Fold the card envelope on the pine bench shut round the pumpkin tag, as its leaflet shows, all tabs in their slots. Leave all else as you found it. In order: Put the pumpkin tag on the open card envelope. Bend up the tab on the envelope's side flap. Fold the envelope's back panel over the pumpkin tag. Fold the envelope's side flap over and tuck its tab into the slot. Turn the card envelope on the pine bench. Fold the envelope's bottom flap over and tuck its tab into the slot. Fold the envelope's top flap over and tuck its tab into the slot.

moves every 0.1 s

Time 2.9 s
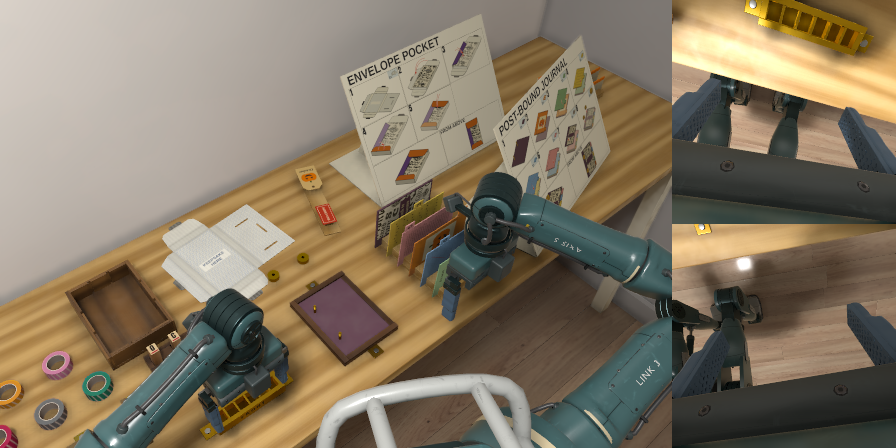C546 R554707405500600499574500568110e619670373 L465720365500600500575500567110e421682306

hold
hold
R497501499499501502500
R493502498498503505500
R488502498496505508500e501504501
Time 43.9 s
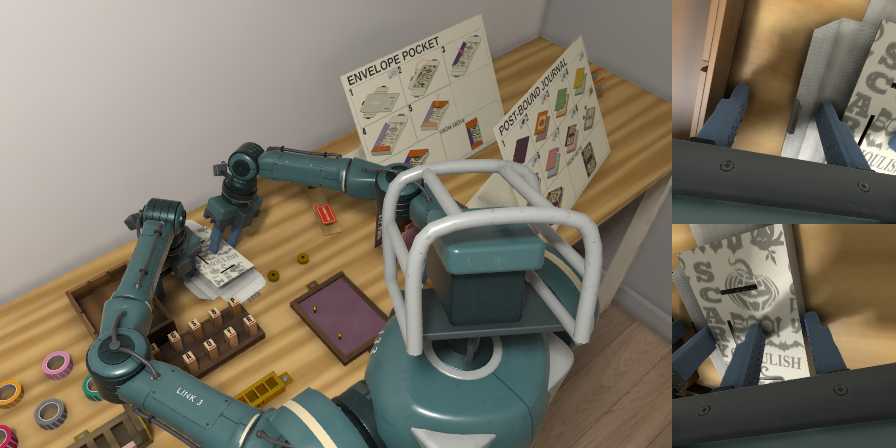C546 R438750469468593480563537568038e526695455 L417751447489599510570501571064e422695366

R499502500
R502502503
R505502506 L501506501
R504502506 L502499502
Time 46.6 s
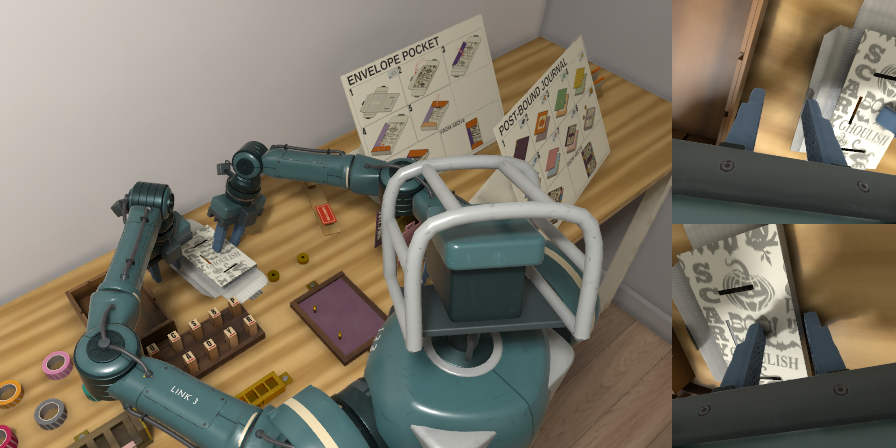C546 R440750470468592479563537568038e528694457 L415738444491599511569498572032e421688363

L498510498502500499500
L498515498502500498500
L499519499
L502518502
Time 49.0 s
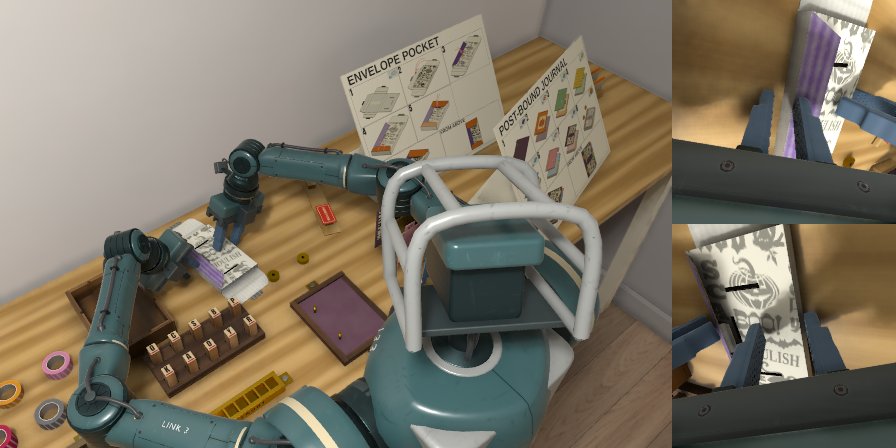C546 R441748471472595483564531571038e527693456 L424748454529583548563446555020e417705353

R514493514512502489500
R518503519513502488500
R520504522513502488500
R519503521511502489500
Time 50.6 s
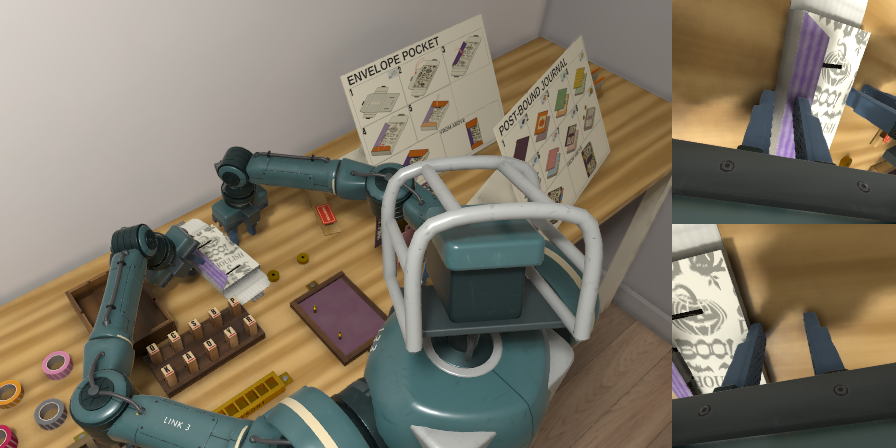C546 R448752479494600507570499571036e522692451 L427747456529583547564447556019e417705355

L503501502
L500501500
L498501497
L497501497
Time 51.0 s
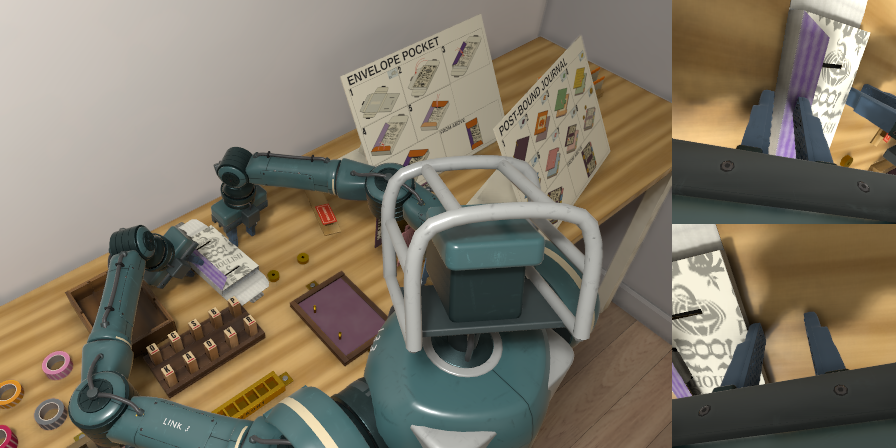C546 R448752478494600506570500572037e522691451 L426747455529583547564446555020e417705354

hold
L500502499499500501500
L500503500
L500503500499500501500
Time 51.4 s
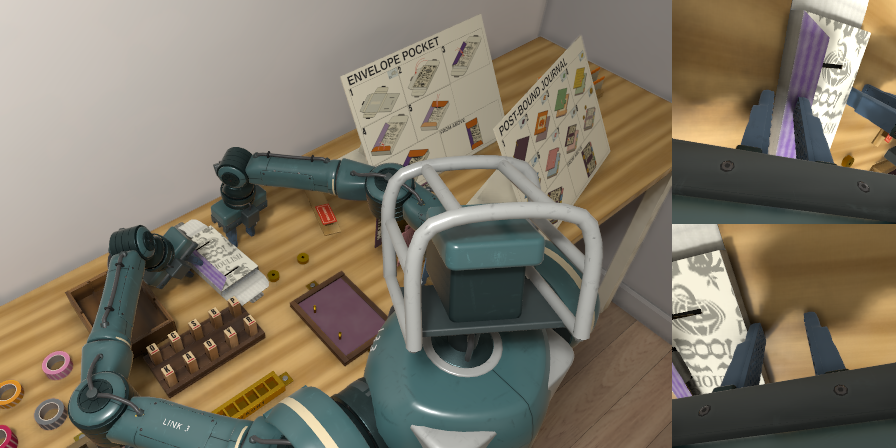C546 R448752478494600506570500572037e522691451 L426747455529584547564447556021e417705354

hold
hold
R500500500 L499502499
R501500501
L499502499
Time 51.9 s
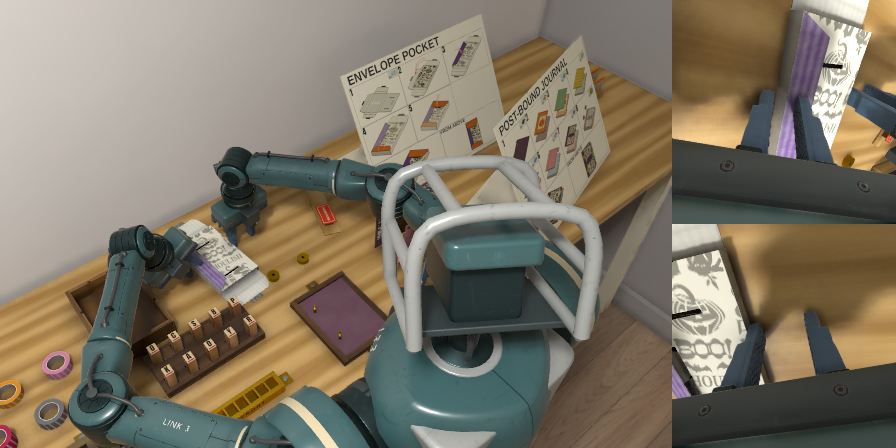C546 R448752478494600506570500572038e522692451 L426747455528584547564447556021e417705354

R501500502
L499503499499500501500
L499504499498500501500
L499504499498500501500
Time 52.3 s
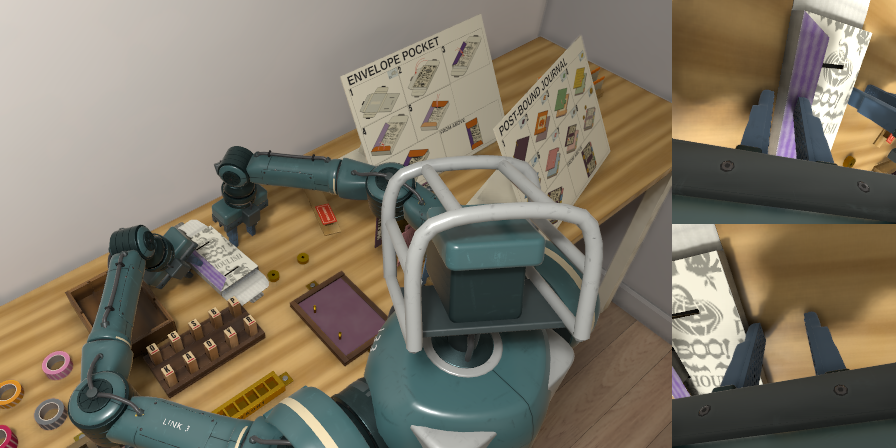C546 R448752479494600506569500572038e522692451 L426747455528584546565448556021e417705354

hold
hold
L500502500
hold
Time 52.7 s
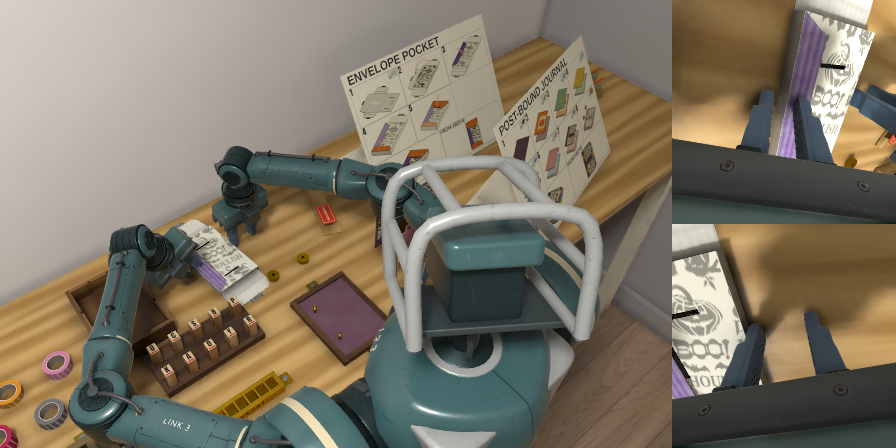C546 R448752479494600506570500572038e522692451 L426748455528585545565449556020e417705355

R503500499500501500500 L499502500
R507499498500502500500e510491510 L497502501500502501500
R506496500500502500500 L495502503
R503492501 L495502504499501500500
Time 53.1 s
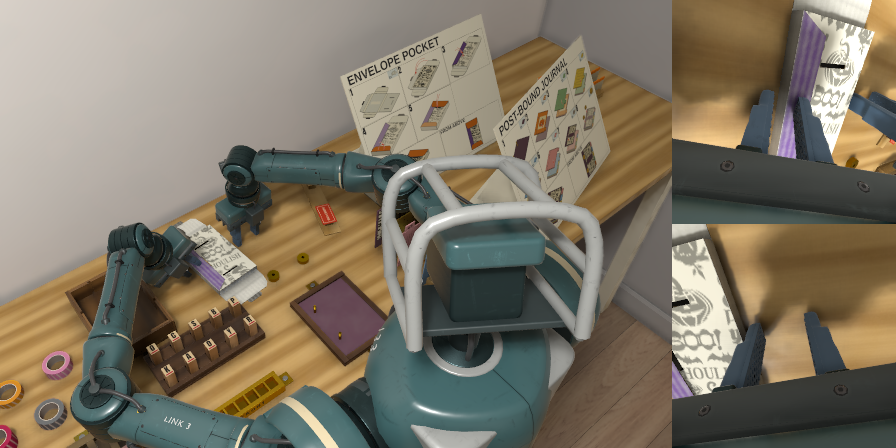C546 R450751478494600506571500570038e525689454 L425748455528585545566449555021e417704356

R501489501 L496501503
R501486501 L498498501498499502500
R500491500 L498492500495499506500
R500497499 L499486500492499508500
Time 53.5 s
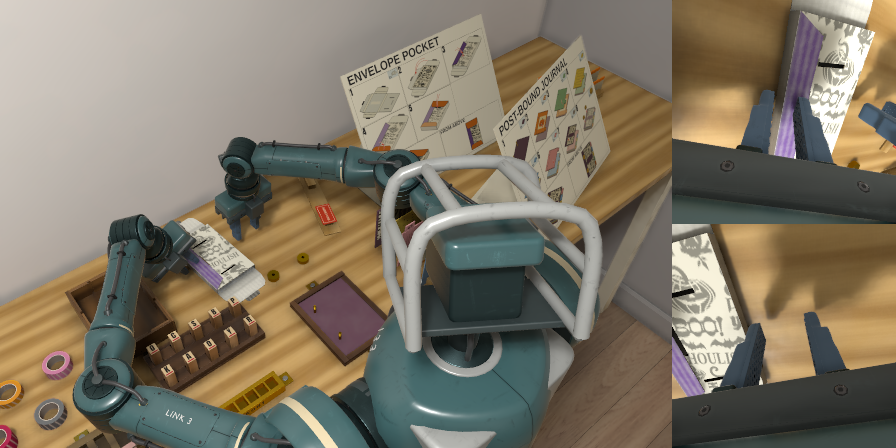C546 R450747478494600506571500570038e526687454 L424745456523588540568456558020e418702358

L499489500494499506500
R500500500 L499496499498499502500
hold
L500500500
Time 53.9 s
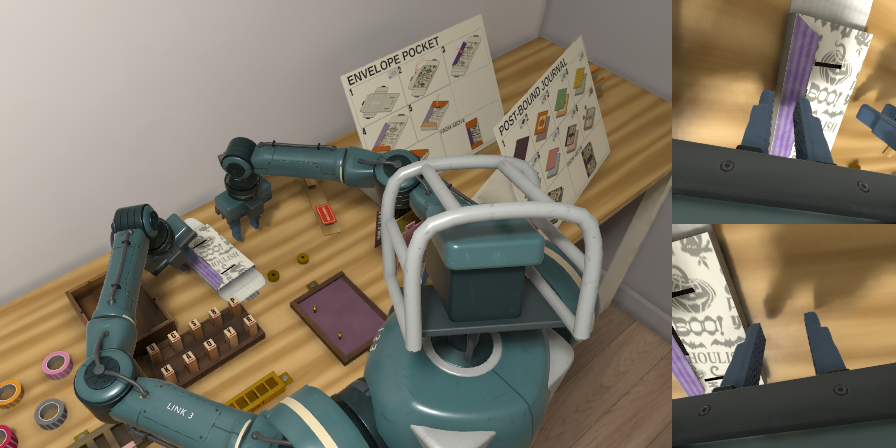C546 R450747478494600506571500570038e526687454 L423744456520591537569460561020e419699360

hold
hold
hold
L501500501
hold
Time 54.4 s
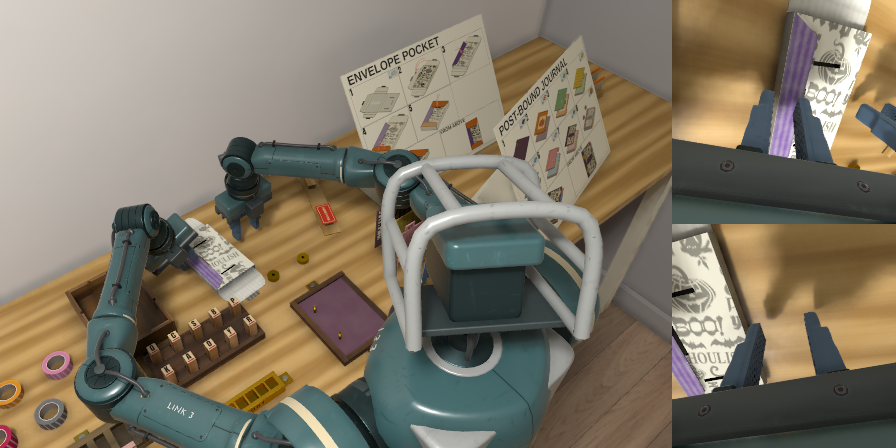C546 R450747478494600506571500570038e526687454 L424744456520591537569460560020e419699360

hold
hold
R498500493500500500540 L491488496498500502500
R496500484499500499540 L482474492495500505500
R495498476498501498540 L475466486492500508500
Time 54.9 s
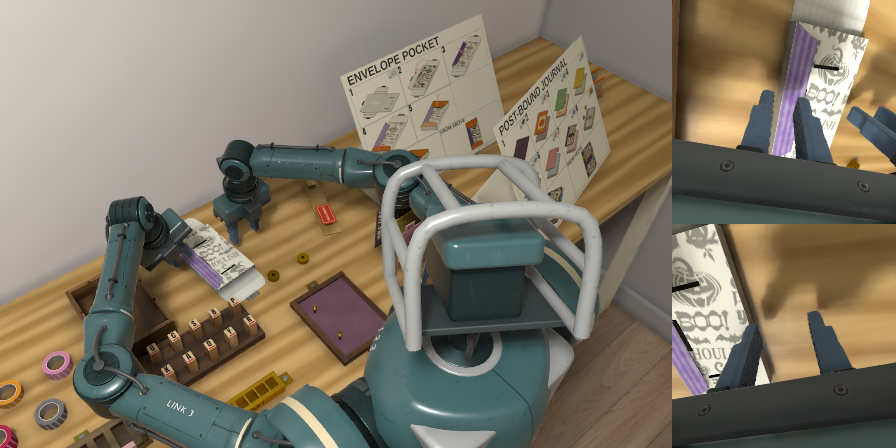C546 R450747475495600505571500570048e525686453 L420738454516592534570465562020e419696361

R494498471498501498540 L471465480490499510500e502471503
R492499466498501498540 L470467475489498511500e502471498
R491499463497501497540 L472471472490498511500
R492501467497500497535 L475478472491499509500
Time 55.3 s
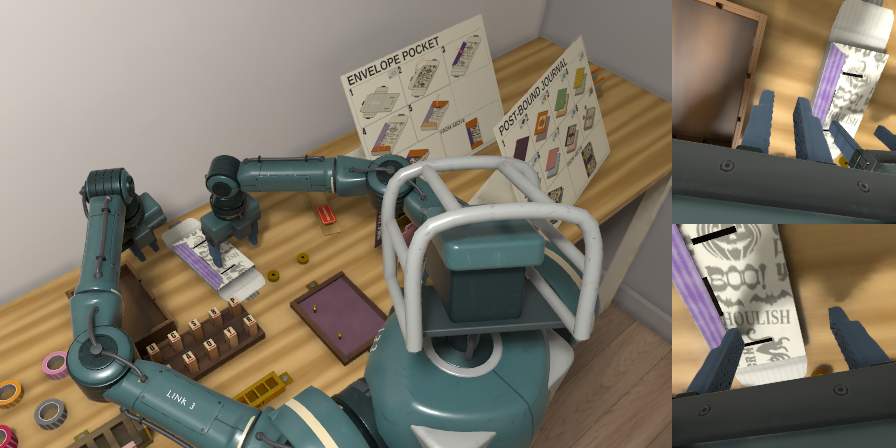C546 R446746461498600502572500569084e521686449 L407724444501598520573486567020e420685360

R494505475498500498500e493499489 L480484475492499508500
R497511487 L486489481493499506500
R499514496 L491493486495499504500
R500513500 L495497493
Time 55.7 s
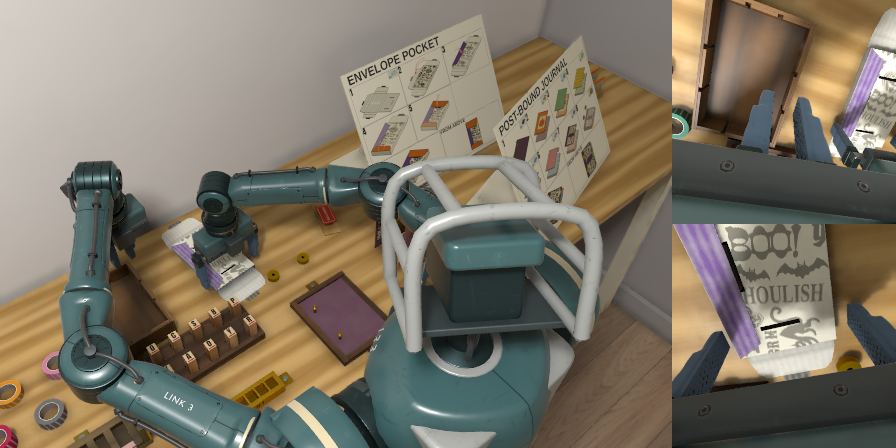C546 R444750454500600500572500569110e519687446 L400719435491599511573499569020e419681357

R500509500 L499499498499500501500
L500500500
hold
hold
hold
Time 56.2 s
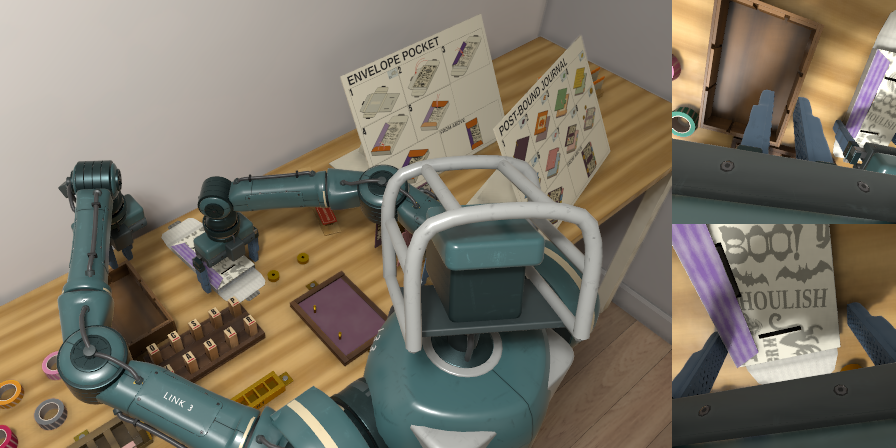C546 R444752454500600500572500569110e519689446 L400718435490599510573500569020e419680357

hold
hold
R500499500
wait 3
R500500500500500500491
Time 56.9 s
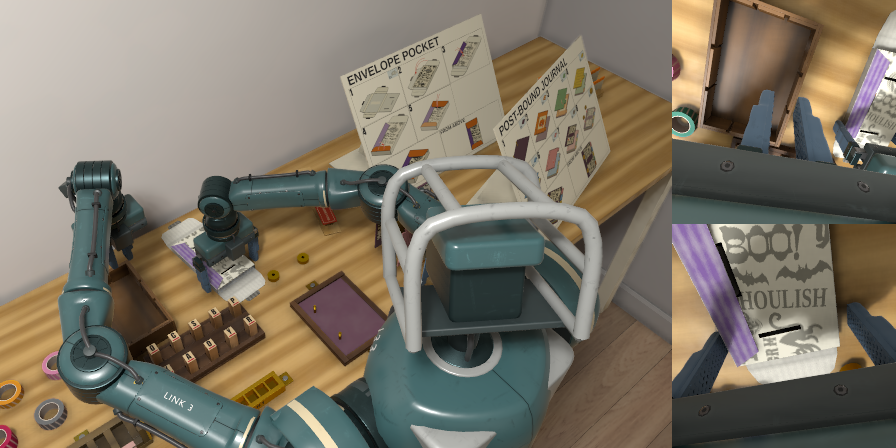C546 R444752454500600500572500569110e519688446 L400718435490599510573500569020e419680357

hold
hold
hold
R500500500500501500500
R500500500500502500500
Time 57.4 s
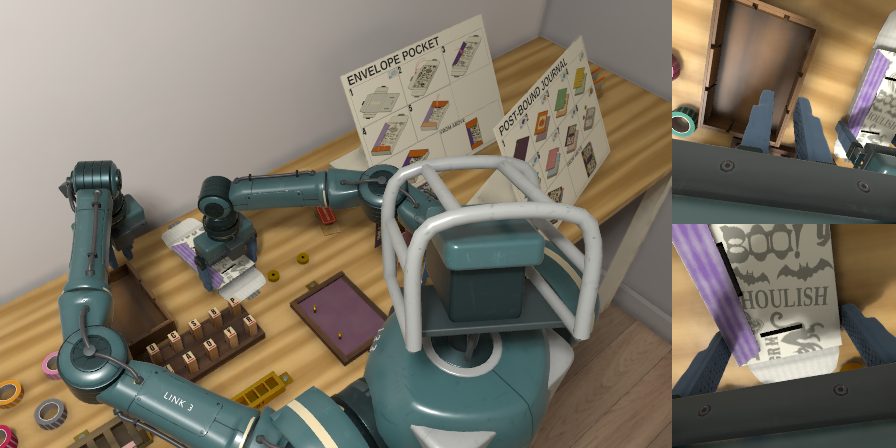C546 R444752454500600500573500568101e519688446 L400718435490599510573500569020e419680357

R500500500500506500500
R500500500500511500500
R499500500500516500500
R497500501500520500500
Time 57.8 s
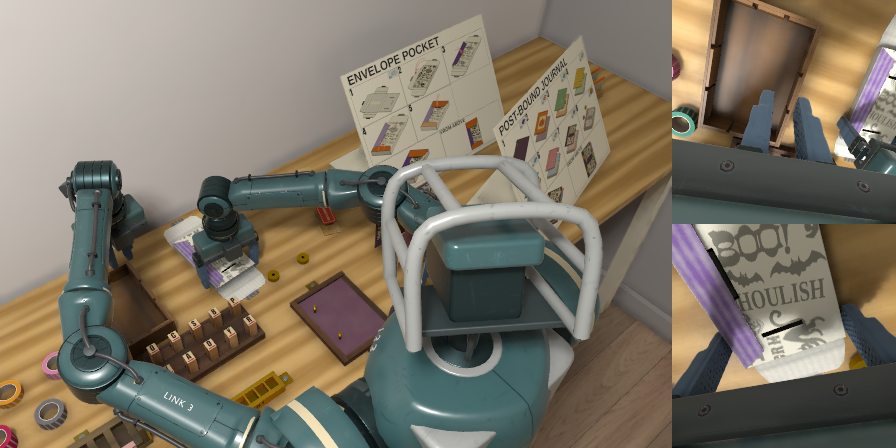C546 R444752454500600500585500553101e518688446 L400718435490599510573500569020e419680357

R495500503500525500500
R494500503499530501500
R495501502499530501500
R497501502500526500500
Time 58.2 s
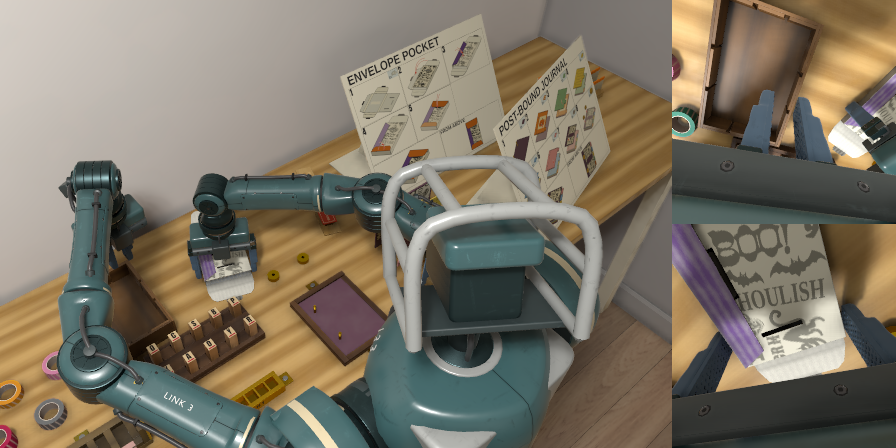C546 R442752455500600500599500513101e516690443 L400718435490599510573500569020e419680357

R498500501500522500500e495497494
R499500500500520500500
R500500501500524500500
R501500500500531500500
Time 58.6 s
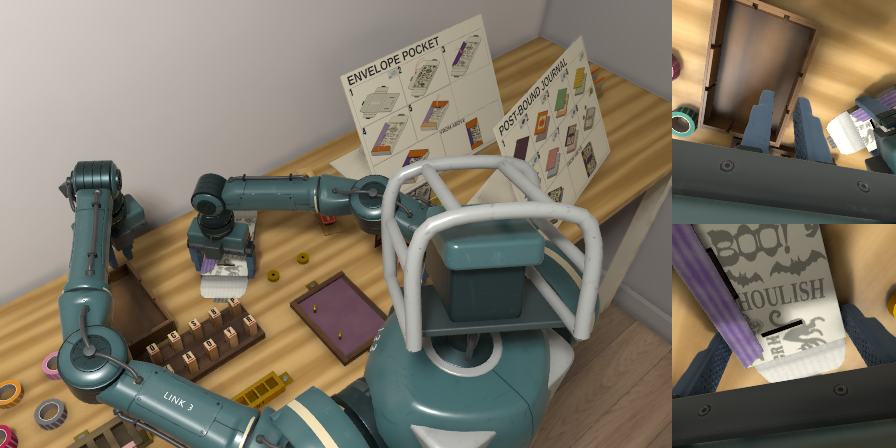C546 R442752456500600500597500477101e515690441 L400718435490599510573500569020e419680357

R502500500500534500500
R504500500500532501500
R506500500500525501500
R505500500500518500500
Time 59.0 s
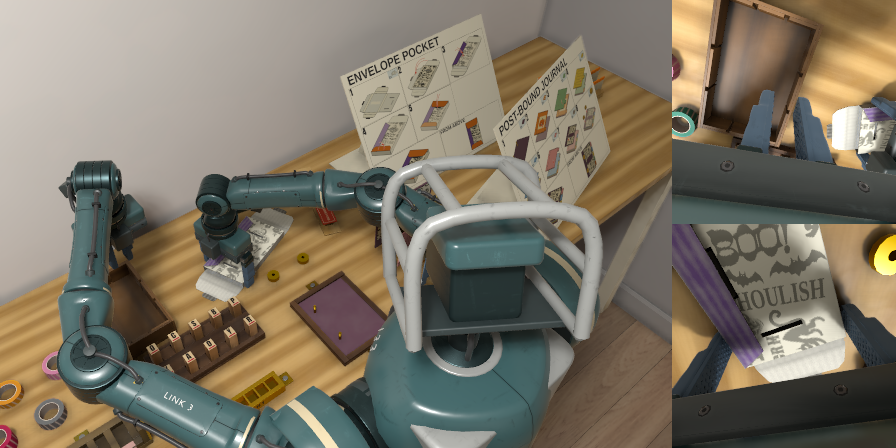C546 R444752456500600500579500439101e517688444 L400718435490599510573500569020e419680357

R503500499500511500500
hold
R501500500500501500500
hold
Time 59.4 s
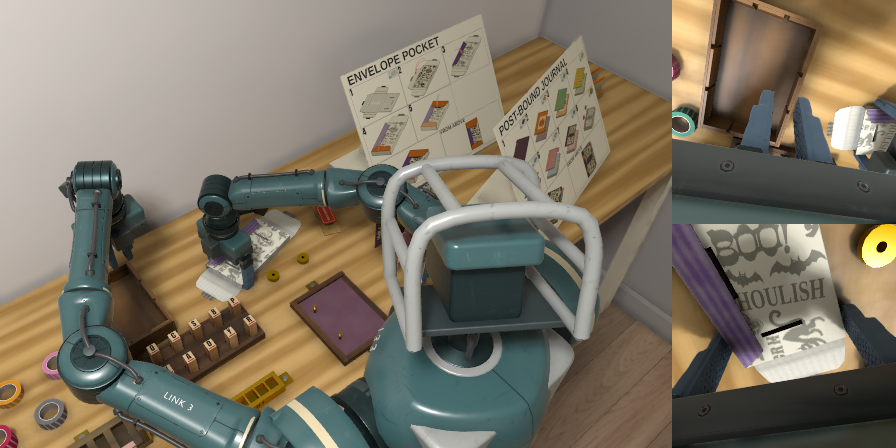C546 R444752455500600500574500433101e518688445 L400718435490599510573500569020e419680357

hold
R500500500500499500509 L500500500500500500503
R500500500500494500500
R500500500499490499500
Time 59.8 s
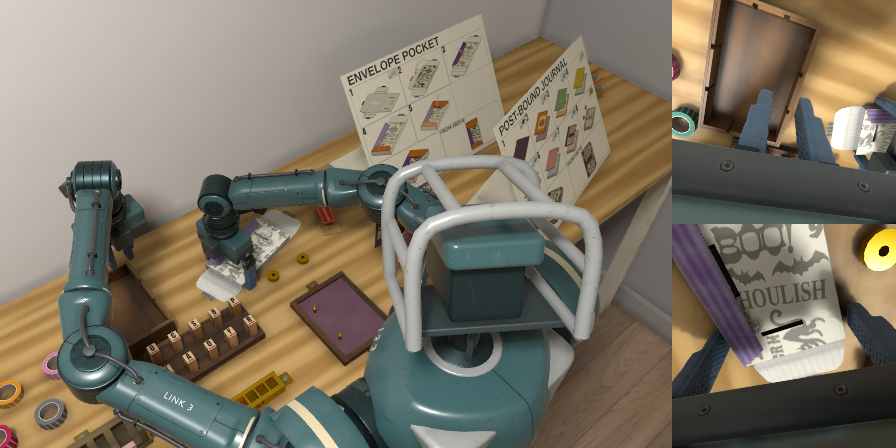C546 R444752455500600500578500438110e518688445 L400718435490599510573500569023e419680357

R500498500499491499500
R500495500500494500500
R500488500501496501500
R501483501500496500500e503489500 L501500500
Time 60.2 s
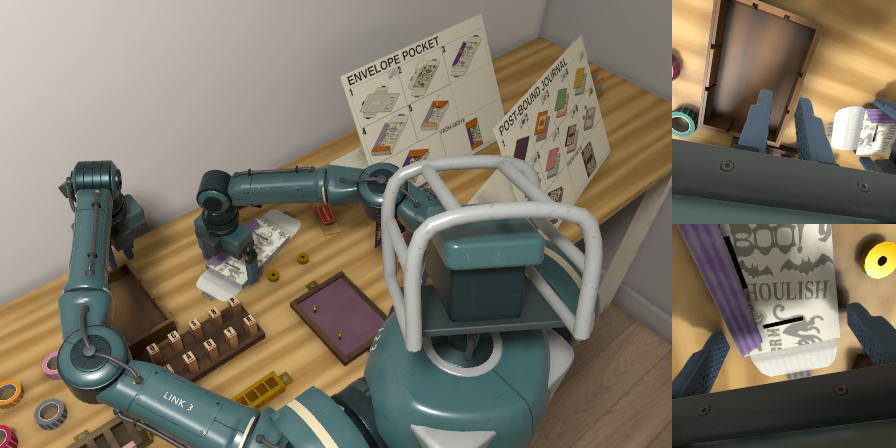C546 R444748455500600500583500445110e518687445 L400718435490599510573500569023e419680357

R505484504501489501500e508486507 L506500502500498500500
R510488507502481503500e518485518 L511501504500497500500
R515493510502473505500e525487526 L518501506499496499500
R518495512502466506500e531489529 L523503507499495499500
